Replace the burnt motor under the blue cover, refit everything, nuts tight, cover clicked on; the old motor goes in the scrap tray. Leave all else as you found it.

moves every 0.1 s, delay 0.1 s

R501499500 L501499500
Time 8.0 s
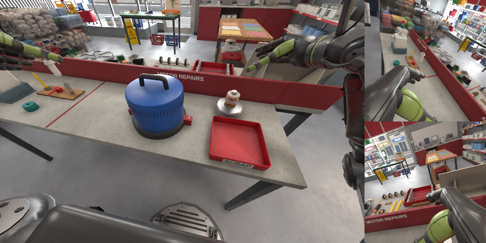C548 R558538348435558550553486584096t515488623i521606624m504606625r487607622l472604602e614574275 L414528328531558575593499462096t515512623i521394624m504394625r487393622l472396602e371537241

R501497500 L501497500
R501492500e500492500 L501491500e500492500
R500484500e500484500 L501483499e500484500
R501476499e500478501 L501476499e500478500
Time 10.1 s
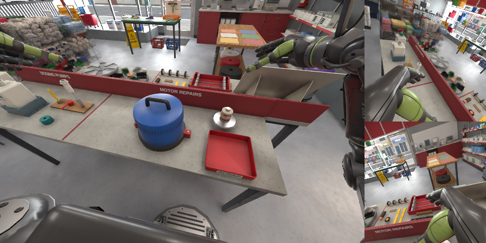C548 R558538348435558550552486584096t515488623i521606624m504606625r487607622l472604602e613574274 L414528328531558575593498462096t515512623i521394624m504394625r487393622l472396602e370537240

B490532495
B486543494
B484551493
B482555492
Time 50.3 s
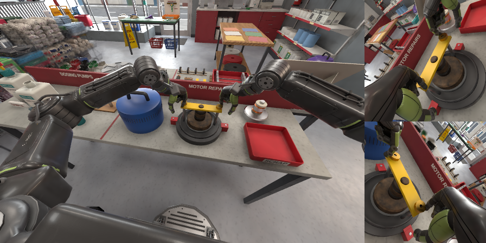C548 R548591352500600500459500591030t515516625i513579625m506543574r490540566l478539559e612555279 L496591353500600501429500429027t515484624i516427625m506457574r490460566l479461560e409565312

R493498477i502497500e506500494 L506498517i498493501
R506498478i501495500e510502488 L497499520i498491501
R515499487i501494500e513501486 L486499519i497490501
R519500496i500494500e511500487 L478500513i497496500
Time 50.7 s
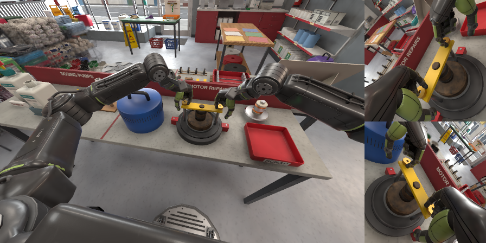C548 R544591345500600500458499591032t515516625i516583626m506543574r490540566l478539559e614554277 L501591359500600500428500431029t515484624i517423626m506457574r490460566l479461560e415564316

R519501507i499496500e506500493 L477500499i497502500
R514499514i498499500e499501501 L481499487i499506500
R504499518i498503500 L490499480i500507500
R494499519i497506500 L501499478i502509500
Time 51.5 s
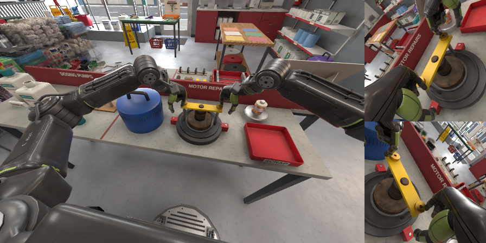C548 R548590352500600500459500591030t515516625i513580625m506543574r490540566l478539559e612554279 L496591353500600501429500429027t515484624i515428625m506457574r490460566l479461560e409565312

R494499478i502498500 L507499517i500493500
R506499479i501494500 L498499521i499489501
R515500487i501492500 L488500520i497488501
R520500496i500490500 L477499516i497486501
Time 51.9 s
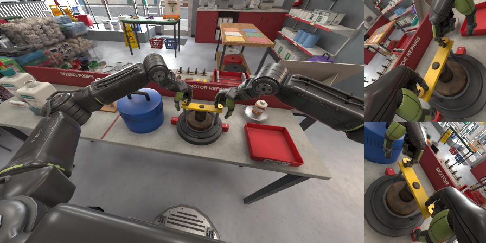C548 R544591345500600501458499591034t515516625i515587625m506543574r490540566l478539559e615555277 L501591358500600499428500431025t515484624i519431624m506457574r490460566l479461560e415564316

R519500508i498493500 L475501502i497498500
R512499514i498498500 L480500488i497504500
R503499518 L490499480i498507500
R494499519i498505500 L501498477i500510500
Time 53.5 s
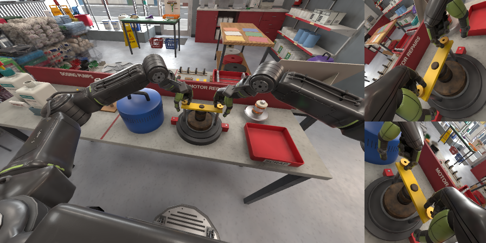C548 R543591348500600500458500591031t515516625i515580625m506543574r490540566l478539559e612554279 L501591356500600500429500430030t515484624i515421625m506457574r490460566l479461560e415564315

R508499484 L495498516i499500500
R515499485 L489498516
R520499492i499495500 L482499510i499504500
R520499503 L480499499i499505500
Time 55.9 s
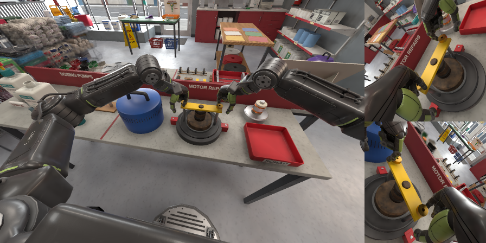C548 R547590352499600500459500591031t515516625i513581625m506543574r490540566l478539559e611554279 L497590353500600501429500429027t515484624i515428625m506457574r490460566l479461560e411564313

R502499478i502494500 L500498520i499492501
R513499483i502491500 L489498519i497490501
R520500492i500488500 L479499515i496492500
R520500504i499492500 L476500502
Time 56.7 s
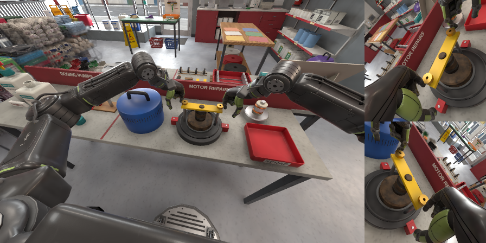C548 R552590348500600500458500591026t515516625i515571625m506543574r490540566l478539559e617555274 L492590358500600501429500429031t515484624i513420626m506457574r490460566l479461560e408564311

R479500507i500507501 L518499491i501502500
R478500505i501506501 L519500501i501499500
R486500509 L516500510i501497500
R493499508i501499500 L509499517i500494500
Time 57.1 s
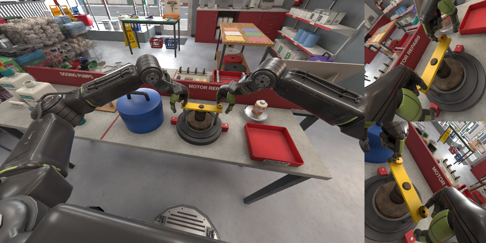C548 R545590353500600500458500591030t515516625i514579626m506543574r490540566l478539559e611554280 L498590353500600500429500430026t515484624i515429625m506457574r490460566l479461560e411564313

Ri500498500 L501500522i499494500
L500500520i498496500
R499498499 L504500514
L505498507i499501500
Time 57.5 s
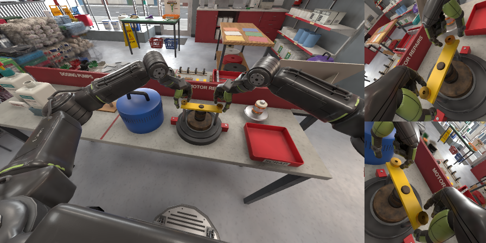C548 R544590355500600500458500591029t515516625i515578626m506543574r490540566l478539559e609554282 L500590360500600500429500430030t515484624i516420625m506457574r490460566l479461560e416564315

L502498502i500502500
hold
hold
Rt500504500i500495500 L500499500t500497500i500503500
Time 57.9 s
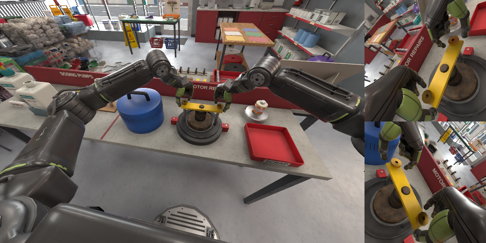C548 R544590355500600500458500591029t515516625i515577626m506543574r490540566l478539559e609554282 L502590363500600500429500430029t515484624i515423625m506457574r490460566l479461560e418564316

R500500499t500512500i500486500 Lt500488500i500512500
Rt500512500
Rt500510499i500492499 Lt500489500i500510500
Ri500497499 L500499499t501496499i501505499
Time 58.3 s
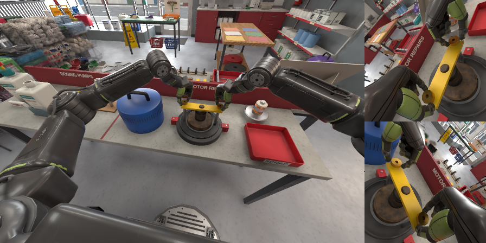C548 R544590355500600500458500591014t515526625i515566626m506543574r490540566l478539559e609554282 L502590363500600500429500430015t515475625i515432625m506457574r490460566l479461560e418564316

Rt501507498i502489497r500500499 Lt501489497i502512497m500500497r500499498l500500498
Rt501514496i503481495m500500497r500500497l501501498 Lt502481494i503519494r500500497
Rt502521493i504475491 Lt502480494i503519494m500500497r500500497l501500497
Ri504477492m500500497r500500497l501501497 Lt501479493i503521493m500500497r500500497
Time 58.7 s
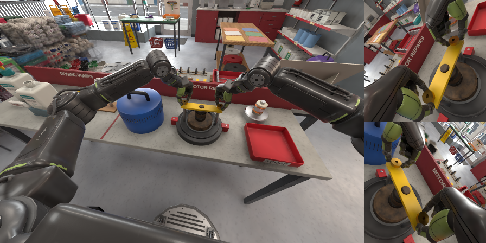C548 R544590355500600500458500591011t515527624i515565626m506543572r490540564l479540558e609554281 L502590363500600500429500430013t515473624i515434625m506456572r490460563l479461558e418564316

Ri504477492m500500497r500500497 Lm500500497r500500497l501499497
Rm500500497r500500497l500500498 Lt501479494m500500497r500500497
Rm500500497r500500497l500500498 Lm500500497r500500497l500500498
Lm500500497r500499497l500500498
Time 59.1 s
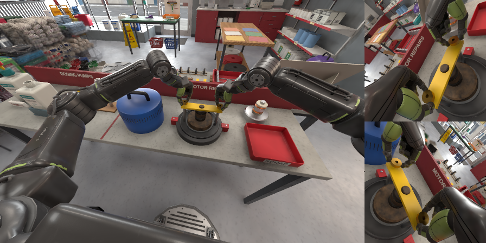C548 R544590355500600500458500591011t515528624i515564626m507543568r490540561l479540555e609554282 L502590363500600500429500430012t515473624i515434625m506456568r490460560l479460555e418564316

Rt502518495i503479493m500500497r500501497l500501498
Rt503517495i503480493m500500497l500501498 Lt501483495i503517495m500500497l500499498
R500498499500498499500t503515496i503481494m500500497r500501498l500501498 L500499499499498500500t501490498i502510498r499499498l500499498
R500498499500492499500i503482494m500501498r499501498l500501498 L500498499500492500500t500491498i501509498m500499498
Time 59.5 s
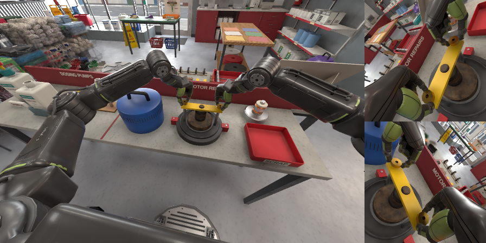C548 R544590355500600500458500591011t515528624i515565626m507543565r490541558l478541553e609554282 L502590363500600500429500429012t515473624i515434625m507456564r490459557l479460552e418564316

R500497499500487500500t502514497i503483495m500501498 L501497499500487500500r499499499l500499499
R500494498500490501500t501514496m500501499r500501499 L501494499500490500500m500499499r500498499
R500490498i503484495r500501499 L500490499
R501484498t501513496i502485495 L499484498t501488497i502512497
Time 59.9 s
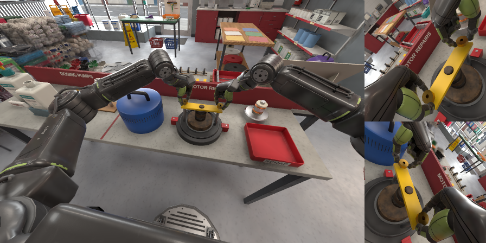C548 R544589355500600500446500584012t515527624i516564626m507545563r490542556l478542551e609555281 L502589363500600500440500420014t515474624i515434625m507455563r490457556l478459551e419563317

R502481495t501513497 L497481495
R507488480500503499500t502517496i502483495 L487487484500503500500t501487497
R513498464500506500500t502521494i503480493 L475497471500506500500i502513496e468500486
R516507455500508500500t502523493i503479492 L468508462500508500500t500486496i502514496
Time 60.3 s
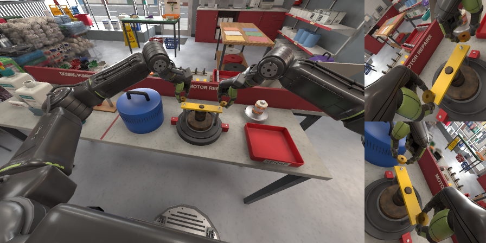C548 R546584349500600500448500586012t515526624i515564626m507545563r490543556l478542551e611552279 L499584359500600500437500422013t515473624i515434625m507455563r490457556l478459551e417560316

R516515454500507500500t502520494i503480493e526504467 L468516461500508500500t501484496i503516495
R514530462499506500500t502518495i503481494 L474529468500506500500t501482494i503518494
R510542472499504500500i503482494 L481542477499504500500t501480494i503520493
R506549484t502517495 L489549487t501482495i502517495
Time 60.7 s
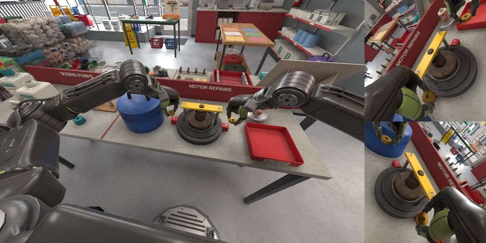C548 R553593333500600500457500590012t515527624i515564626m507545563r490543556l478542551e623554267 L487593345500600501430501429013t515473624i515434625m507455563r490457556l478459551e401564307

R504552491t502516496i503483495 L494552493t500489497i502511497
R502551493i503484495 L496550494t500491498i502509498e492517488
R501547493t501515496 L496547494e494515489
R501536494t501514496i502485495 L497537495t500490498i501511497e497513492
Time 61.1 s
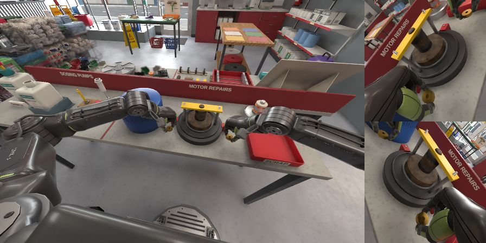C548 R554616328500600500458501591012t515527624i516564626m507545563r490543556l478542551e625564261 L484616341500600500429500429013t515473624i516434625m507455563r490457556l478459551e395573300

R501525497 L498526497t500491498i501510497
R501517498 L499516498
R500511499t502517496i502484495 L500511499
R500505499t502520494i503481493 L500506499i501509498
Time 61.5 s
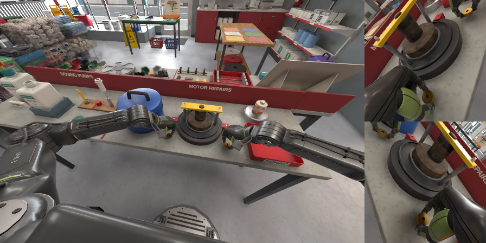C548 R555627328500600500458500591013t515526624i515563626m507545563r490543556l478542551e625570259 L483627341500600500429500429014t515474624i515434625m507455563r490457556l478459551e394578297

R500501499t502521494i503480493
hold
Ri503481493
Rt501515496i502485495 Lt500493498i501507498
Rt501505499i501495499 Lt500498500i500502500
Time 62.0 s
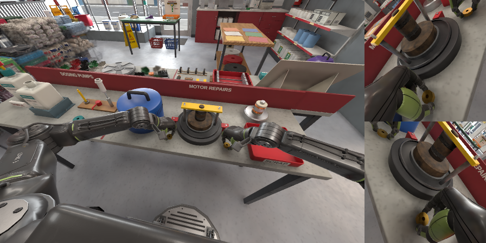C548 R555628328500600500458500591012t515526624i515563625m507545563r490543556l478542551e625571259 L483628341500600500429500429014t515473624i515434625m507455563r490457556l478459551e394578297

R500498499t500499500i500501500 L500498500t500501500i500499500
R500497499t500497500i500503500 L500497499t500503500i500497500
R500496500t500495500i500505500 L500496499t500505500i500495500
R499491500t500488500i500514500m500501503r500500503l501498502 L500491499t500509500i500490500m500501505r500502504l500500503
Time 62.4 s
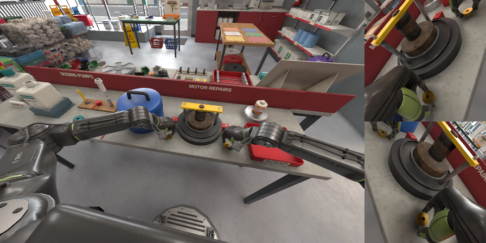C548 R555627328500600500458500591016t515524624i515566626m507545563r490543556l478542551e625571259 L483628341500600500429500429017t515476624i515432625m507455563r490457556l478459551e394578297

R499484499t500492500i500511500m500500506r500499504l500499503 L500485500i500492500m500501506l500501503
R500474499t500496500r500498507l501498506 L502477500500498500500m500500506r500502507l501502506
R501466499m500500506r500499504l500499504e503482501 L504470501500495500500t500501500m500500506r500500504l500501503
R504457499501502500500t500501500m500499505r500500504 L507460502500493500500m500500505r500500502l500500503
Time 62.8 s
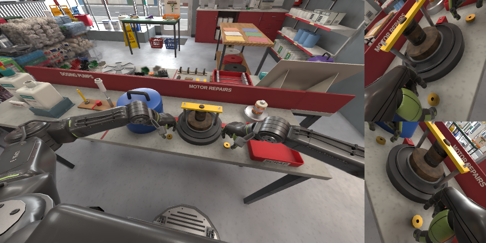C548 R555621328500600500458500591031t515515624i515577626m507545568r490541560l478540554e625568259 L484622341500600500430500429029t515484624i515423625m507456568r490459560l478460555e395576298

R509452498503504501500m500499505r500500502l500500502 L508454502500491500500m500501504r500500502l500500502
R518452497506507502500r500500502 L508450502500491500500
R527456497509510502500r500500502 L509450502500491500500r500500502e516478518
R533459496510512503500l500500501 L513453505500489501500r500500502l501500501
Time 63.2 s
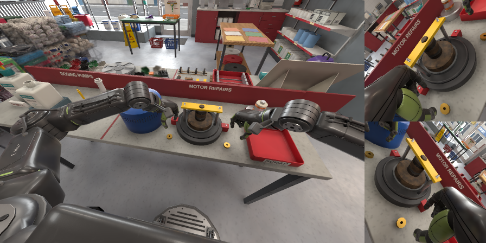C548 R560600327499600507465493594029t515516624i515578626m507544574r490541564l478540558e628560255 L487600342501600500441500420029t515484624i515423625m507457574r490459564l478460558e399571304

R534461496511512503500r500499501 L517457510500487501500
R534462497511512503500r500499501l501500501 L523469515500485500500
R531465497511512503500 L528482520500484500500l500501501
R525472497508510502500 L532492523501483500500
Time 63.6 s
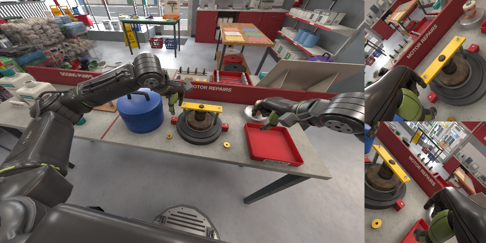C548 R575583327497597523483476596029t515516624i515578626m507544574r490540566l479539559e633555241 L495585348500600499458500409029t515484624i515423625m507457574r490459566l479460559e411562314

R517480498506507501500 L533498524501483500500
R508489499 L531504522501486500500
L528507519500490500500
R499498499 L522510513500495500500
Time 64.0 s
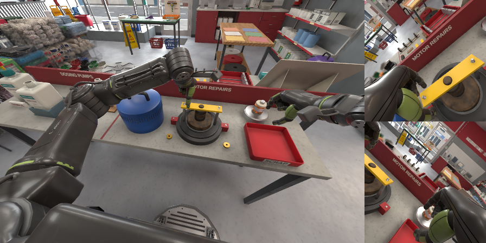C548 R581576327497595531492469595029t515516624i515578626m507544574r490540566l479539559e634554233 L509585358500600500479499402028t515484624i515423625m507457574r490459566l479461560e430560321

L515510508
L507507503
R498499499
hold
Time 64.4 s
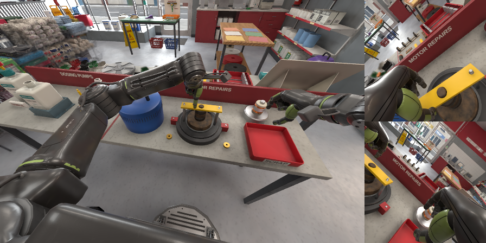C548 R581576326497595531492469595029t515516624i515578626m507544574r490540566l479539559e634554233 L515589361500600499482499402028t515484624i515423625m507457574r490459566l479461560e438561322

hold
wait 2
R498499499 L498499500
R497499500
hold
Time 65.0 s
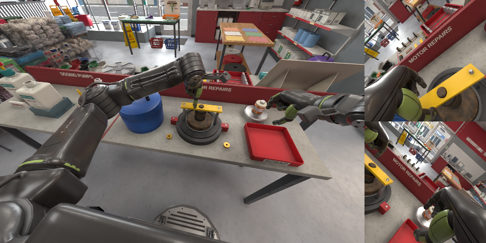C548 R581576327497595530492469595029t515516624i515578626m507544574r490540566l479539559e634554233 L515589361500600500482500402028t515484624i515423625m507457574r490459566l479461560e438561322

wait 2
Lt500501500i501499500m500500501
Lt500507501i502491501m499499512
Lt500517501i505482501m498486534
Lt500524499i505479500m499456547
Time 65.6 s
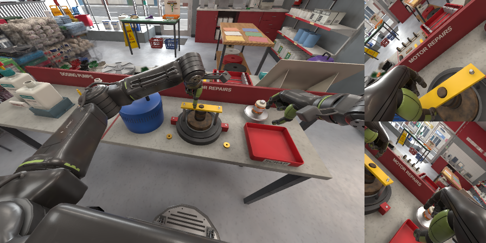C548 R580576327497595530492469595029t515516624i515578626m507544574r490540566l479539559e634554234 L515589361500600500482500402029t515484625i515422626m507457575r490459566l479461560e438561322

Lt500521498i506481498m501442537
Li505489498m502452516
Lm501475502
Lm500491499
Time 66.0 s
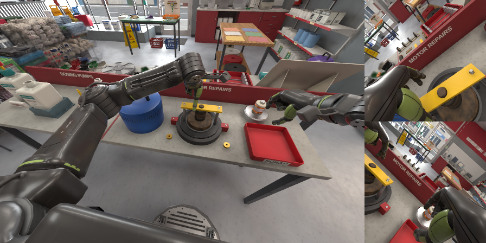C548 R581576327497595530492469595029t515516624i515578626m507544574r490540566l479539559e634554233 L515589361500600500482500402091t515509624i522397625m506409626r490459566l479461560e438561322

Lt500501500
hold
Rt500498500i500503500m499500503
Rt500490501i502512501m499502519r500497509l500498504
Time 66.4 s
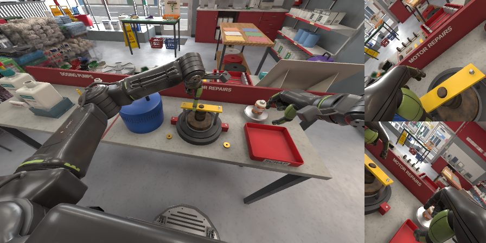C548 R581576327497595530492469595029t515516624i515578626m507544574r490540566l479539559e634554233 L515589361500600500482500402096t515512623i524394624m506394625r490459566l479461560e438561322

Rt500480500i504521500m498522540r499506534l501498522
Rt500476499i505522499m498547546r497543554l497519544
Rt500481498i504516498m499558530r498561544l493556541
Rm500535510r498556519l491560521
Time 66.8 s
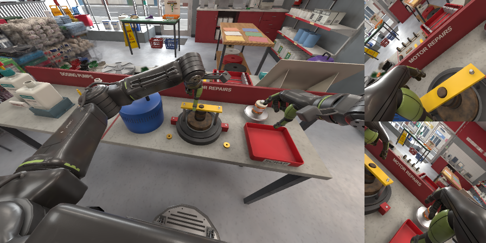C548 R581576327497595530492469595068t515498625i519598626m504563616r489547603l480538585e634554234 L515589361500600500482500402096t515512623i524394624m506393625r490459566l479461560e438561322

Rm500521499r499527501l496545498
Rm500508499r500513498l500516494
Rl501508496 Lt500494501i500506501m500505500
L499502499500499500500t500487501i500515501m500512500
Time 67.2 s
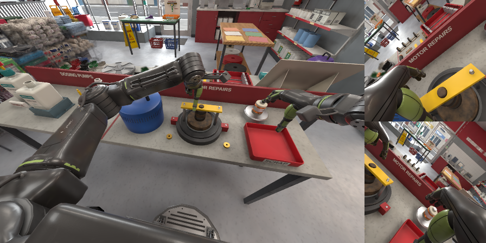C548 R581576327497595530492469595096t515488623i521604625m504605625r488603622l472600604e634554233 L515589361500600500482500402096t515512623i524394624m506393625r490459566l479461560e438561322

L498507499t500486501i500514501m500512500
L498510499501499500500t500489501i500512500m500512500e497504499
L498510500501499499500i500511500m500512500e497504499
L499509499t500497498i500504500m500512500e500502500
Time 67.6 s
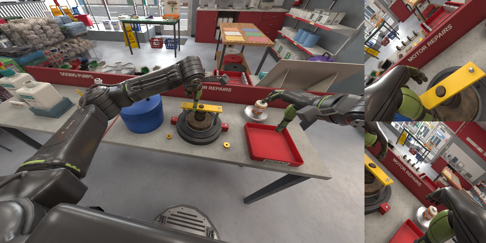C548 R580576327497595530492469595096t515488623i521604625m504606625r488606622l472604602e634554234 L515592361500600500483500401073t515497626i524410626m506407625r490459566l479461560e437563322

L499508499500499500500t500492499i500505500m500505500e501503500
L499504499t500499500i500501500
R499498499 Lt500497500i500505499m500503499l500499499
Lt500497500i500501500m500502500l500499500
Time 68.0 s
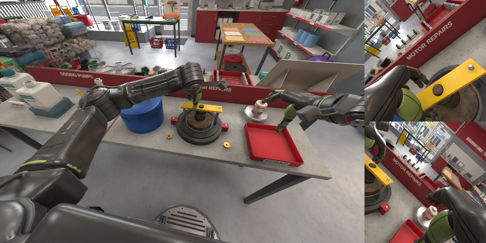C548 R581576327497595531492469595096t515488623i521604625m504606625r488606622l472604602e634554233 L515595361500600500485500401059t515491624i524417626m506416625r490459566l479461560e437564322

Li500501500
Lt500497500l501500500
Lt500495500i500504500m500503500
Lt500492500i500508500m500508500
